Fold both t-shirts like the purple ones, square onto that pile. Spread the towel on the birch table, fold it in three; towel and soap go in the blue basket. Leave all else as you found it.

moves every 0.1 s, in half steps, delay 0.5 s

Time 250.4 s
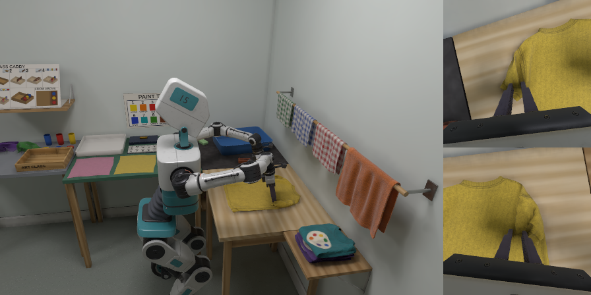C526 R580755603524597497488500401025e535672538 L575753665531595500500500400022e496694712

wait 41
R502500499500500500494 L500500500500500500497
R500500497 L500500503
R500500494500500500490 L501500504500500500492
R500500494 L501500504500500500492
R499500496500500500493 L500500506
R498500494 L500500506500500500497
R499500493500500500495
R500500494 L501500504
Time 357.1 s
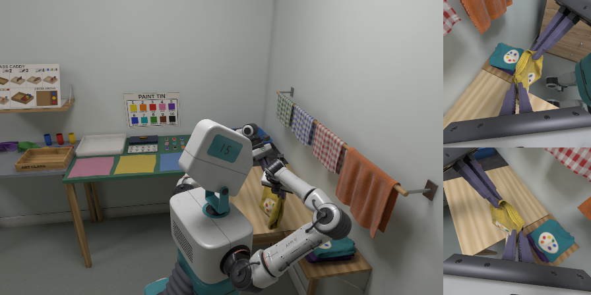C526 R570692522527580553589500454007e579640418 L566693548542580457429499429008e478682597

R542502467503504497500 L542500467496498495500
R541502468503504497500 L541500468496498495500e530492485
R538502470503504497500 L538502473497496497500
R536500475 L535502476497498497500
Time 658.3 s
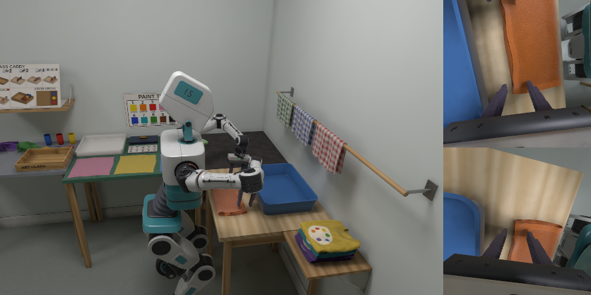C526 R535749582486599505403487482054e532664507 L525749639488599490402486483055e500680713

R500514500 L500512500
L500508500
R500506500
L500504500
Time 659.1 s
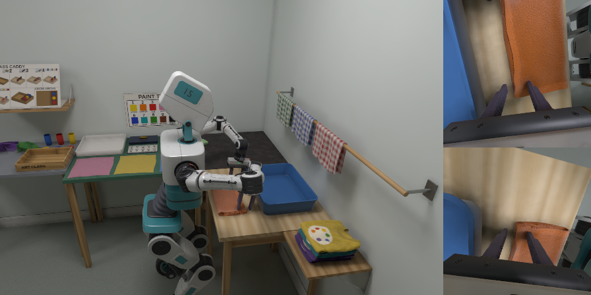C526 R535756582486599504403487482054e533667508 L525756639488599490402486483055e501683713

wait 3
R500506500500500500494 L500504500500500500494
R499506498 L499504498
R496504498500500503493 L497504500500500503494
R493504498 L494504500
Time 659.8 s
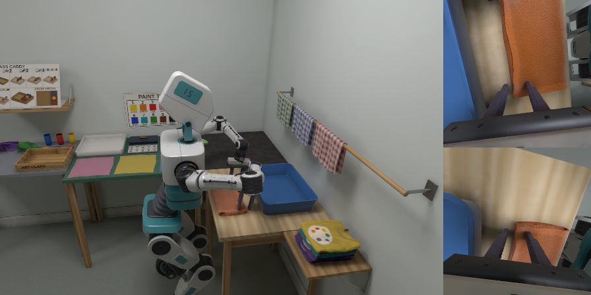C526 R535756582485599504403486482049e533667508 L525756639488599490402486483049e501683713

R496506498498500504494 L494506500500500503492
R493506498500498506500 L492504499500500506500
R493506498500498506492 L493506498500500506494
R492506497500500506500 L492506499500500506500
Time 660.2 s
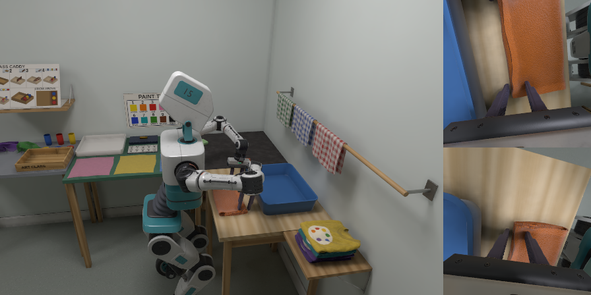C526 R534756582484599504403486481037e533667508 L524756638487599490402485484038e501683713

R493508498498500504494 L492506499498500504494
R492506497 L492506499
R492506497498500501492 L493506498500500500493
R490506498 L492506499
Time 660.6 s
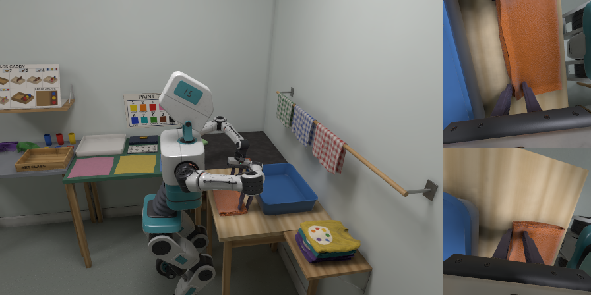C526 R533756582481598504404482481024e533668509 L523756638483598490403482484024e501684712

R490508498500500500493 L492506499500500500492
R490506498500500500493 L492506499
R492508497 L492506499501500502494
R492508497 L492506499501500502494e500492500
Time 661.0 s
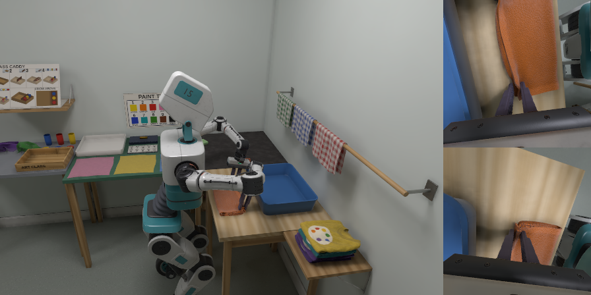C526 R532755582478598503404479481014e534668509 L521755638481598489404479484016e501684713

L494506500500500500494e498494501
Re500498500
R495508497
hold
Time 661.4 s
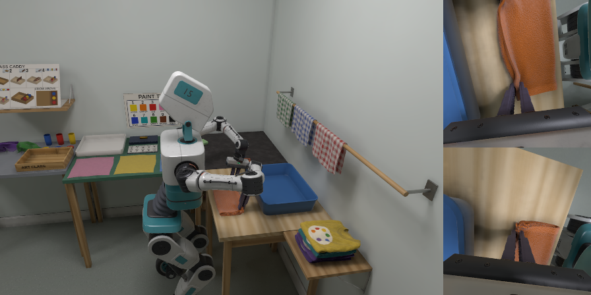C526 R531755582479598503404480481008e533668508 L520755638481598489403480484013e501684713

hold
R495498497 L494496500
R495488497500500500500 L494486500502500499500
R497478497500500497500 L496476501
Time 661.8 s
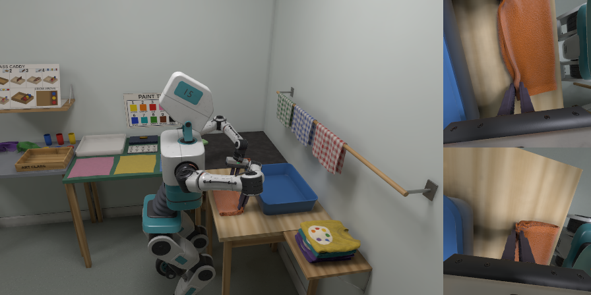C526 R530755581479598503404480481008e533668508 L520755638481598489403480484013e501683713

R499470498500500497500 L498470501500500497500
R500464500500500497500 L500466500502500496500
R500462500500500497500 L500462500502500496500
R502460499502500496500 L500460500
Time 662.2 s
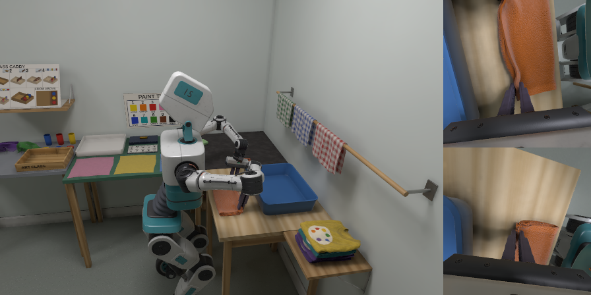C526 R530754581479598503404480481008e533667508 L520754638481598489403480484012e501683713

R502458499500500494500 L501458502500500497500
R503456500500502494500 L503456503500500494500
R506454500500500494500e487472498 L505454503502500493500
R506452500500500494500 L507452502502500493500
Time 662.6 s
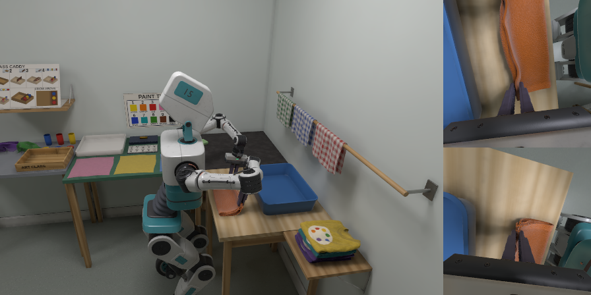C526 R530747581482598504403483481008e531664506 L519747638484598490403483484012e500680713

R508452501500500494500 L508450501502500493500
R508454501502502493500 L510452502502498493500
R513456502501502492500 L511456504502498493500
R514460501500500494500 L513460502502500493500e495472497
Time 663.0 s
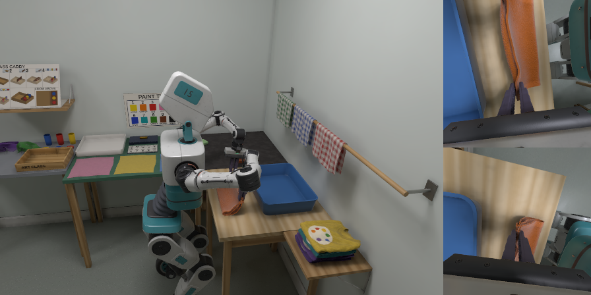C526 R530738581486599505403487481008e529660504 L520738638488599490402486484012e499675714

R515464503500500494500 L515464503500500494500
R521468503500500494500 L521468503500500494500
R528470505 L526472506
R531474505500500497500 L532476507502500496500
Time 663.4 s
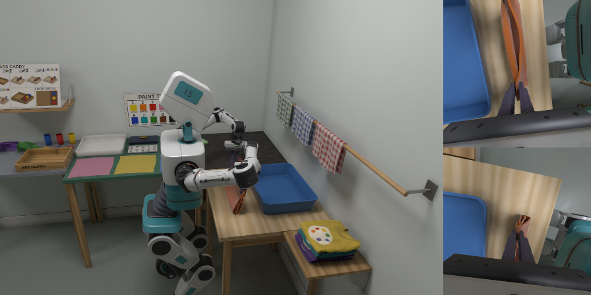C526 R532727581491599506402492482008e526655503 L522727638493599492402492483012e498669713

R532478507 L534478506
R534482506499502496500 L534480506502500496500
R535486507500502494500e501490510 L533484508
R531486505e501490510 L531486505500500497500
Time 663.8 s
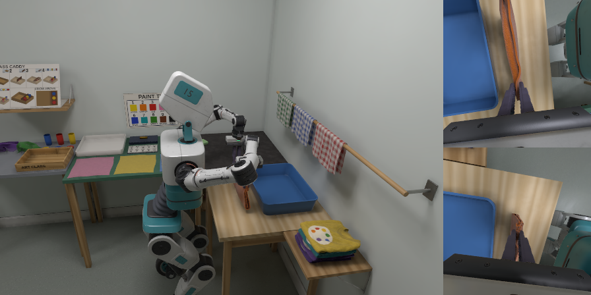C526 R536719582495600506402496482008e524652504 L526719639498600492402496483012e497665713

R527490504500500497500e502496509 L525488505500498497500
R515496503 L515494503
L504500502500500497500
R500498500 L500500500
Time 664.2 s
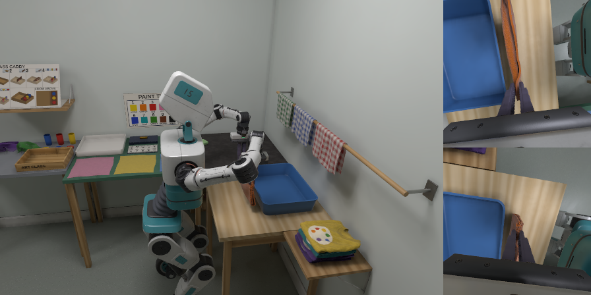C526 R543714583497600506402498482008e525651506 L533714641500600493402498483012e499663710

hold
hold
hold
hold
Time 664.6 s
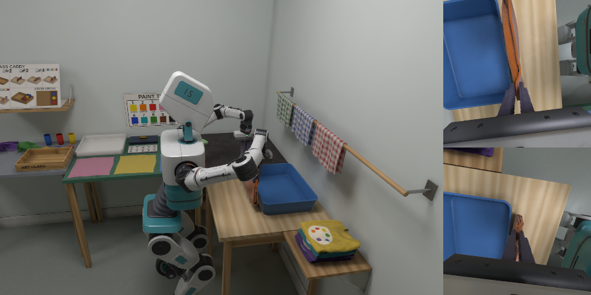C526 R548713584499600507402500482008e526650508 L538713641501600493402500482012e500662709

hold
hold
hold
hold
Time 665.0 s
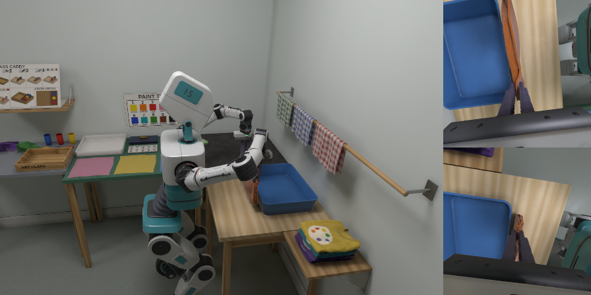C526 R548713584499600507402500482008e526650508 L538712641502600493402500482012e499662709

hold
hold
hold
hold
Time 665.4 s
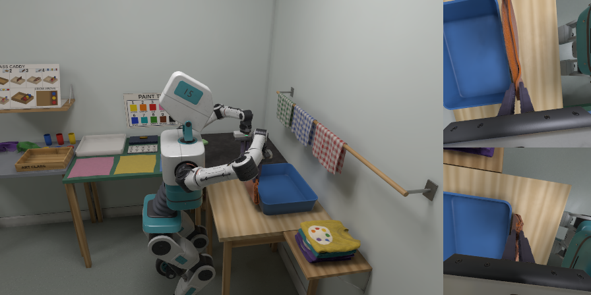C526 R548713584499600507402500482008e526650508 L538713641502600493402500482012e499662709

hold
hold
hold
hold
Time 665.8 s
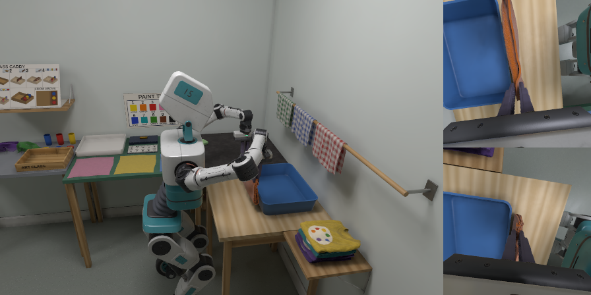C526 R548713584499600507402500482008e526650508 L537713641502600493402500482012e499662709

R511500501 L511500504
R522502505 L521500506
R528504505 L528502505
R531502505 L531504505
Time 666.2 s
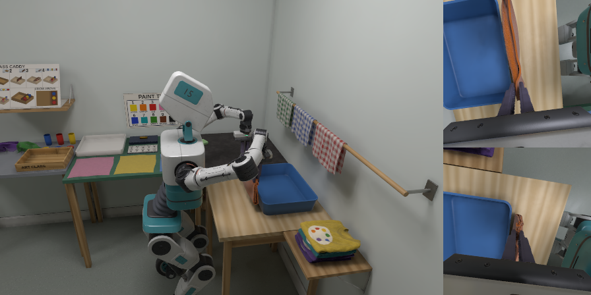C526 R548713584499600507402500482008e526650508 L537713641502600493402500482012e499662709

R534502506500500497500 L531504505
R534506506 L534506506
R535508507 L535508507500500497500e508500491
R538510507 L538510507e506500492
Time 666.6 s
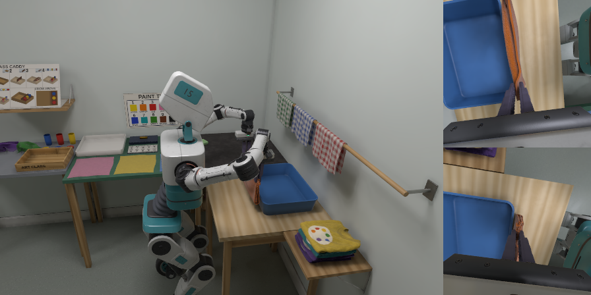C526 R551713585499600507402500482008e526650509 L541713642501600493402500482012e500663709

R538510507500500497500 L538508507e509502489
R535512507 L538512507
R535514507 L535514507500500497500
R536516506500500497500 L535516507
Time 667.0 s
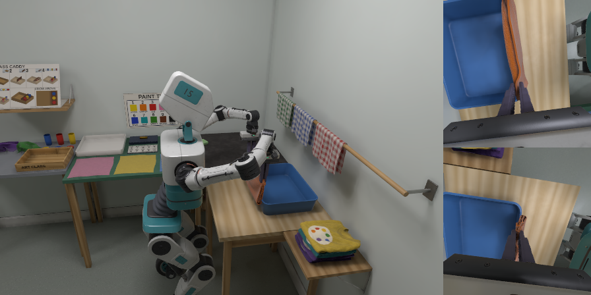C526 R558714586499600507402500482008e528651512 L548714643501600493402500482012e502664706

R534522506 L535522507
R534528506 L534528506500500497500
R532534507500500497500 L531532505
R531536505 L529536507
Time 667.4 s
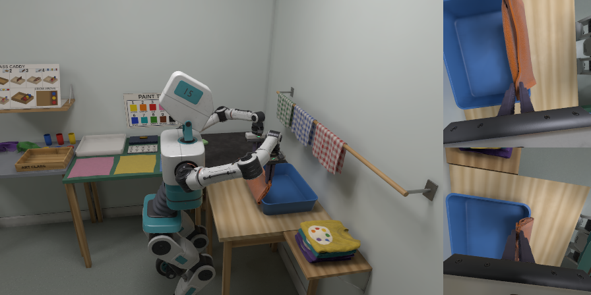C526 R566716587500600507402501482008e531653516 L556716645502600493402501482012e504664704

R529540504 L531540505
R531540505e508516512 L529542507502500499500
R528540505500500497500e509516513 L528540505502500496500
R526538506e508516512 L528538505
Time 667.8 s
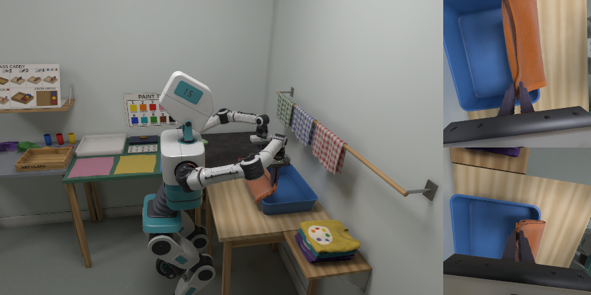C526 R574722589501600507402502482008e534656519 L563722646503600493402502482012e507667702

R525538505502502496500 L525538505
R525538505 L524540506500498497500
R524538503500500497500 L524536503e505512493
R522536505500500497500 L522536505502500496500e505512493
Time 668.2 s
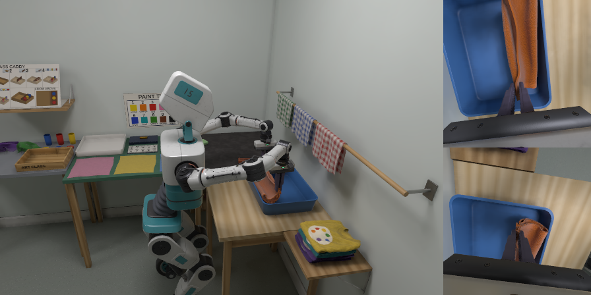C526 R581730590501600507402503482008e536660523 L570731647504600493402502482012e509672699

R521534503502500496500 L522532505e505516493
R521532503 L522532505500500497500e505512490
R522528505500500497500 L521528503500500497500e507510489
R522524505500500497500 L522522505500500497500
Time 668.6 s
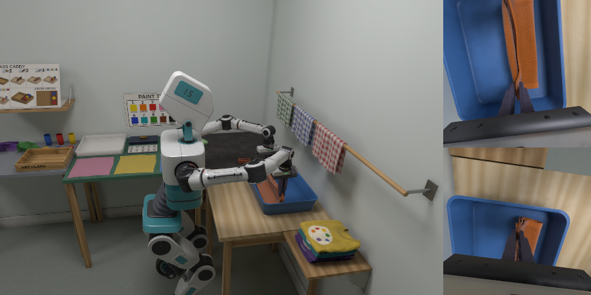C526 R586739591503600508402504483008e538664525 L575739648505600494402504482012e511676698

R522520505499500496500 L522520505500500497500
R523520502 L522520505
R521516503500502497500 L521518503500500497500
R518512503 L518514503
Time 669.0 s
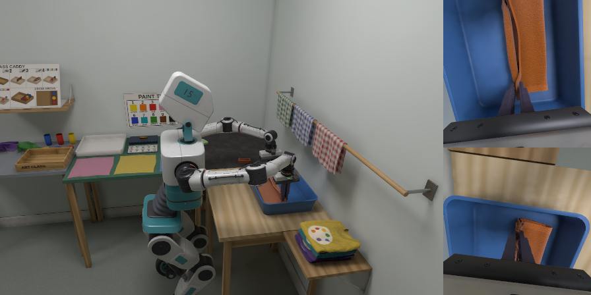C526 R591747592505600508402506482008e540669528 L580747649507600494402506482012e513679695

R511508501500500497500 L511506504
L504502502502500499500
hold
hold
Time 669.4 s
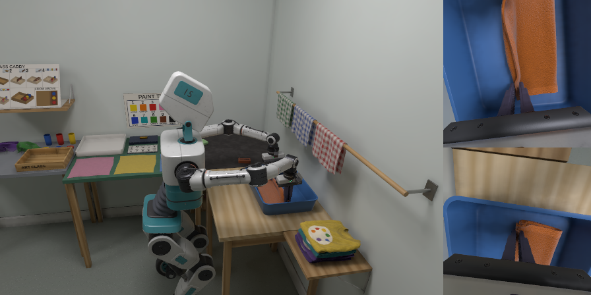C526 R596751593506599508402508483008e541672532 L585751650508599494402507482012e514682692

hold
R500502500500500500510 L500500500500500500510
L500500500500500500506
R501500502
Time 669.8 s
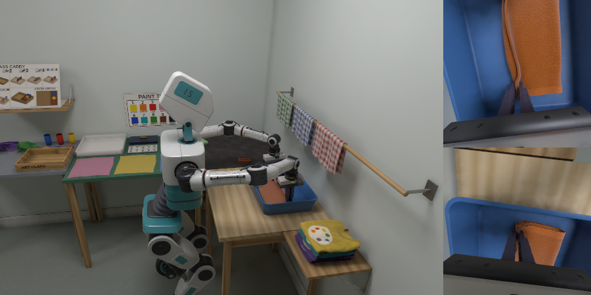C526 R597752593508599508402509483008e542674533 L587752650510599495402508482012e515683691

hold
R500500500
hold
R503500500500500500512 L503500500500500500512
R504500502 L504498502
R507500502500500500514 L507498502500500500526
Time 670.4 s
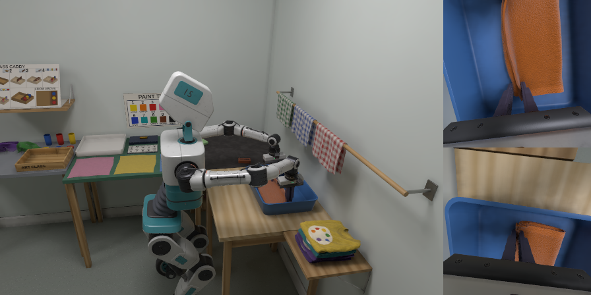C526 R598752593507599508402509483013e542674533 L587752650510599495402508482018e515683691

R511498501 L511498501
R513498502 L514500501
R517498504 L515500503
R517500504 L515500503
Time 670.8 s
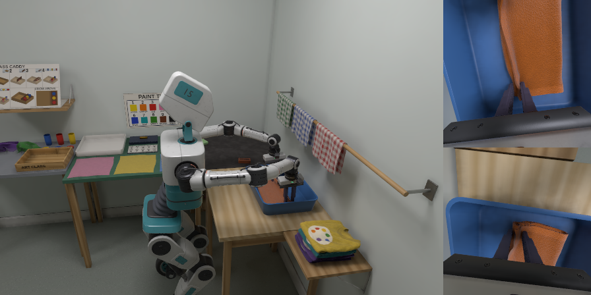C526 R598752593508599508402509483030e542674533 L587752650510599495402508482018e515683690

R513500502 L513500502
R508500501500500500503 L508500501
hold
hold
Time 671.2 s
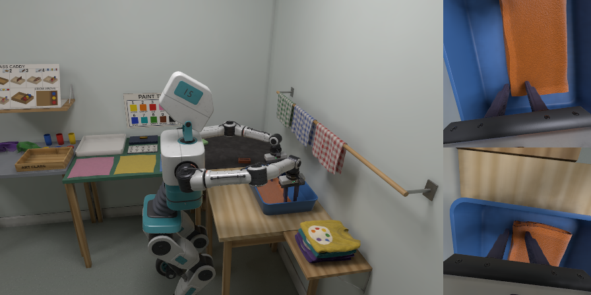C526 R600752593507599508402509483044e542674535 L590752651509599495402508482044e516683688

hold
hold
hold
R498480501 L500486500
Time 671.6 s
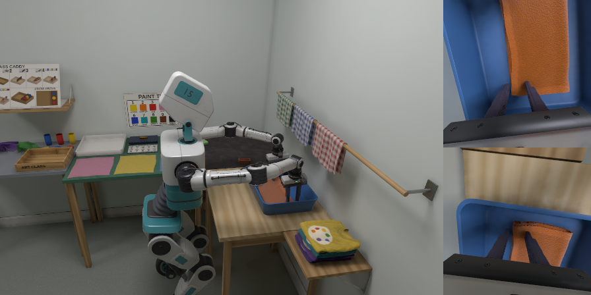C526 R603752594507599508402509483044e542675538 L592752651509599495402508482044e517683685

R496462501500500497500 L497470500500500497500
R490454501 L496464498
R487454498502500499500 L495464497
R484452490 L491466492
R477450483 L487466490502498499500
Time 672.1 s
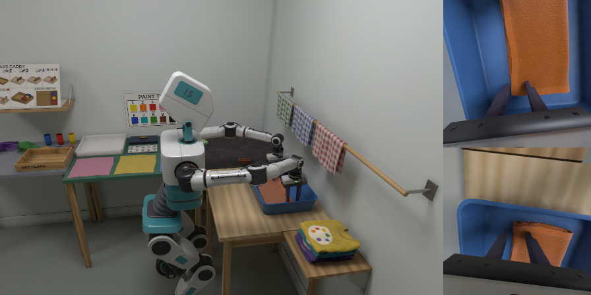C526 R603751594507599508402509483047e542675538 L592751651509599495402508482044e517683685

R468448475 L481466487
R461452467501500502500e480464446 L477466483501500502500e494474505
R458458463503500500500 L472466476
R455468460 L467466473503500500500
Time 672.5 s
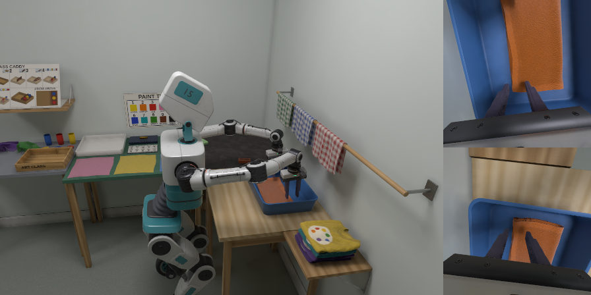C526 R600741594509599509402510483047e541670535 L591744651511599495402510482044e516680687

R452478459501500504500 L464468470503500500500
R451484458502502506500 L463472469
R447488453 L461478467501500502500
R443490451501502504500 L461484467
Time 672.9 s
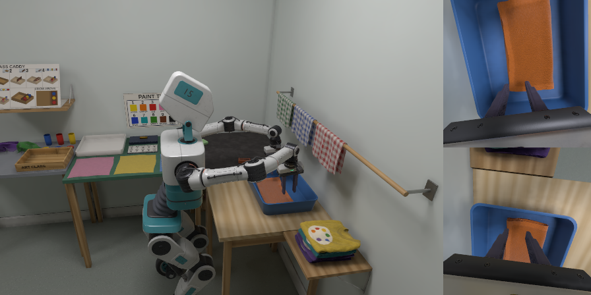C526 R593730587509599510402511483047e538663526 L587736647511599496402510482044e515675689

R443492451501502507500 L463488466503500503500
R441494453 L465488465e501484489
R439494453501502504500e460500444 L465490462e501484489
R440496454501502504500e457500447 L462490461501502502500
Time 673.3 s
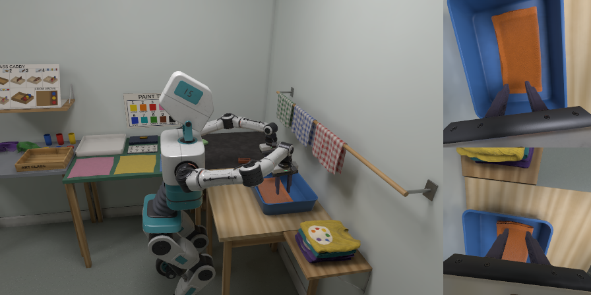C526 R582726578508599511402510484047e533660512 L579729641512599498402511482044e514671690

R441500458501502507500e461510451 L462492461
R442502460 L463494463501500502500
R443502464501502504500 L466496466503500503500
R445504466501504504500 L467496468
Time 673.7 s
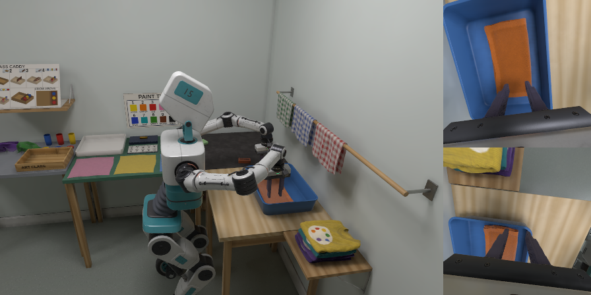C526 R569724568506599512401507485047e525660499 L571727633511599499402510482044e514668689

R446508467500504506500 L467500470
R448508470 L468502472
R451508473500502506500 L471506475
R454510476 L473512478
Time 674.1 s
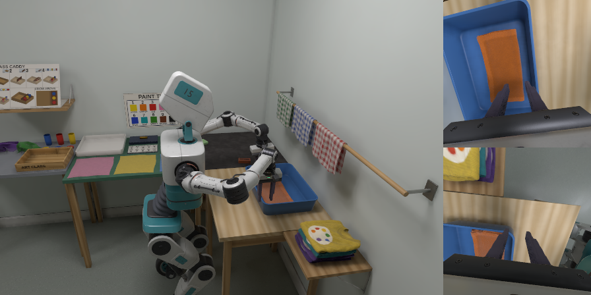C526 R556724558503599513401505487047e516662487 L562725625510600501402510482044e514666687

R459510480500502503500 L474516482
R463508481500502503500 L477516485e502498493
R477504488 L487510490
hold
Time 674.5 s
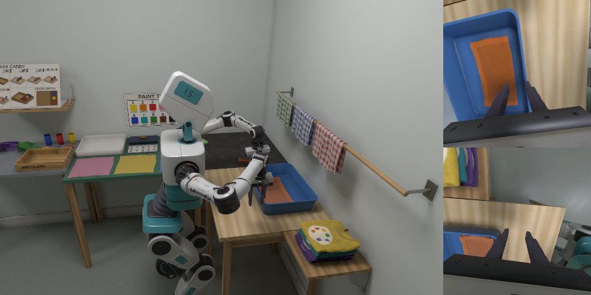C526 R544725552501599514401503489047e507667479 L555725618509600501402509483044e515665684

hold
L501500502501500502500
hold
hold
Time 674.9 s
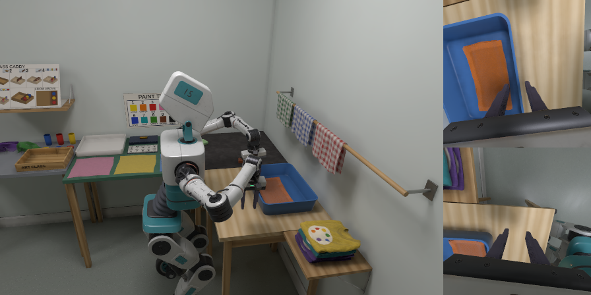C526 R536727547499599514400501491047e500672474 L550728615509600501402509483044e515665683

L500510500500500500497
L503520500500500500495
L503528500
L503530500500500500497
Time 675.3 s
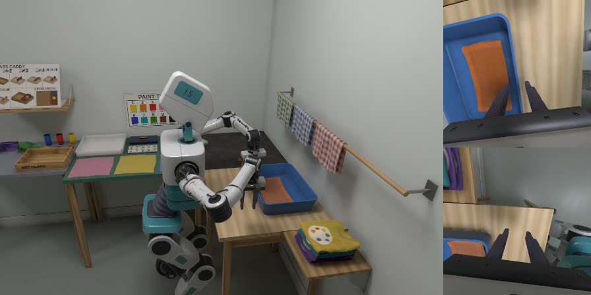C526 R535727547499599514400500491047e500672473 L550728615509600502402509483044e515665683

L503534500
L503536500499500498496
L503538500
L504536502
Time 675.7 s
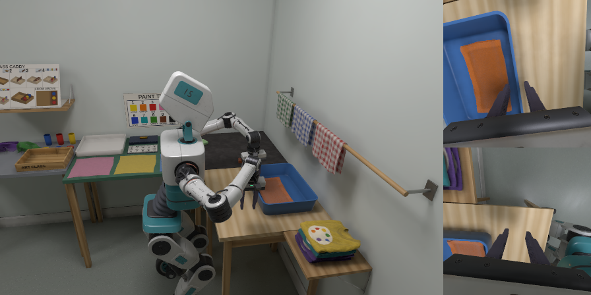C526 R535727547499599514400500491047e500672473 L550731615508600502402509483039e515666683

L503534500
L504532502500500500496
L503528500
L503522500e502506499
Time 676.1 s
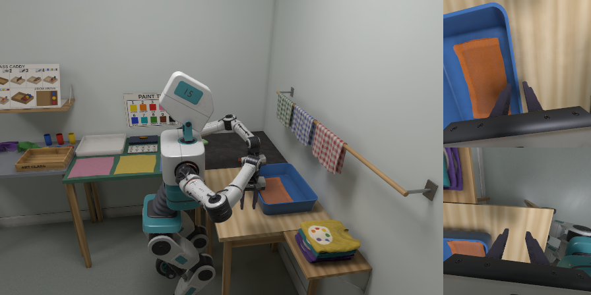C526 R536727547499599514400500491047e500672473 L551739615509600501402509483033e516670683

L500512500e500500500
L500504500e500498500
hold
L500498500500500500484
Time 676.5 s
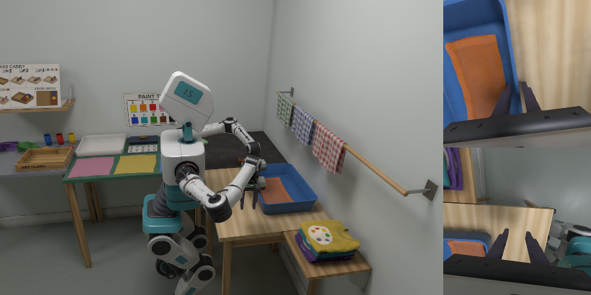C526 R535727547499599514400500491047e500672473 L552746615509600501402509483029e517675683

L500500500
hold
hold
L500500500500500500488
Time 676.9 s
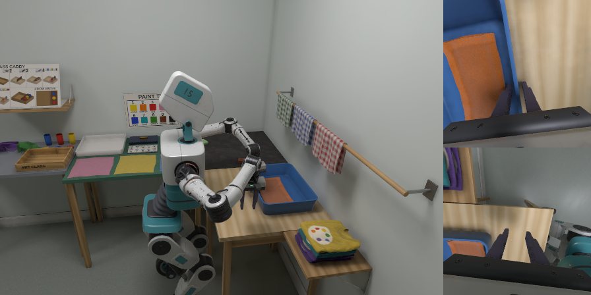C526 R536727547499599514400500491047e500672473 L552749615509600501402509483029e517675683

hold
hold
hold
L498492501
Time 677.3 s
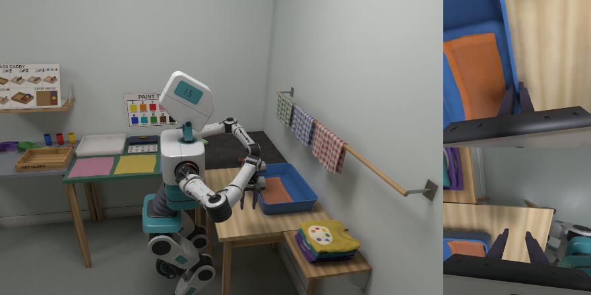C526 R535727547499599514400500491047e500672473 L552749615509600501402509483013e517675683

L498484501500500500500
L500476503500498497500
L500474506502498493500
L497472508501498492500
L496476511502496493500
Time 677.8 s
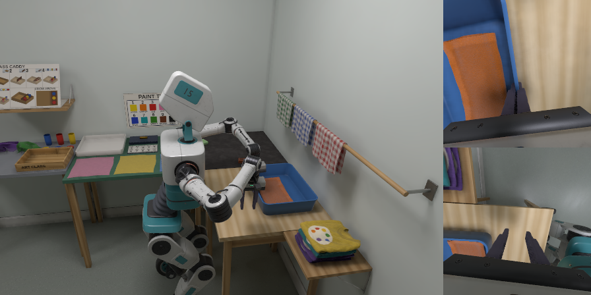C526 R536727547499599514400500491047e500672473 L552748615509600501402509482003e517675683

L495482515502492493500
L491484518500492494500
L488484520502492496500
L488486523500492497500
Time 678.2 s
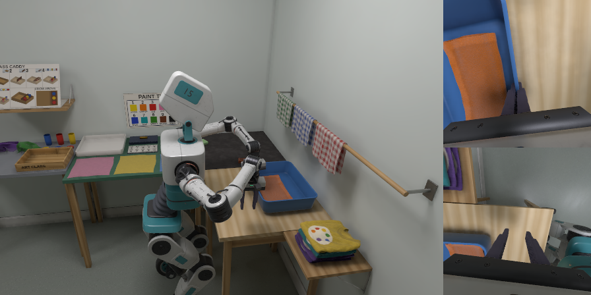C526 R536727547499599514400500491047e500672473 L551744616509600502402509482003e517673684

L488490523500494497500
L488492526502494496500
L488494523502494496500
L491496518502494496500
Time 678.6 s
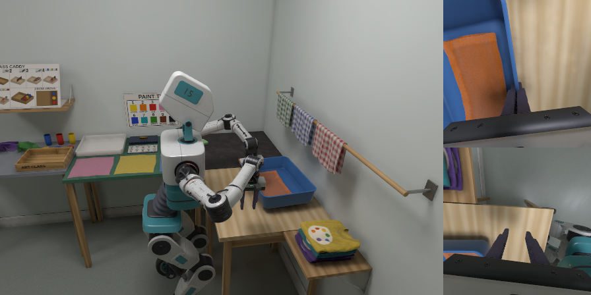C526 R536727547499599514400500491047e500672473 L549740619511599502404511476003e515671688

L496496511
hold
hold
hold
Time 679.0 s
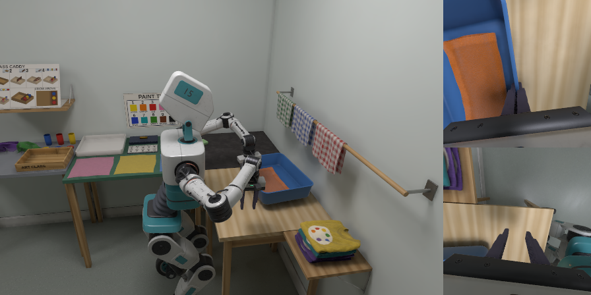C526 R536727547499599514400500491047e500672473 L546739625511599503405511471003e513670693

hold
L497496508502498496500
L491494518502494496500
L488492523502492496500e487490519
L488492523502494496500e486490520
